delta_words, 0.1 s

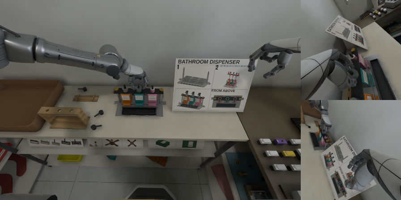R 423 326 409, 0 100 -1, -55 0 83, 36, tips 14 24 134, 26 77 136, 7 77 135, -11 43 71. L -65 516 510, -1 100 0, -95 -1 -32, 30, tips 15 -27 134, 26 -74 135, 6 -73 135, -11 -46 61. Base. Head 1 51. Camera 652, 0 78 63, 100 0 0

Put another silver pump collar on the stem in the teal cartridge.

R up 1 open 1t500501500i500500500m501499500r500500500 L right 1 down 1 near 2 ccw 17 open 4t500503500i500498500m500498500r500500500 B500500500
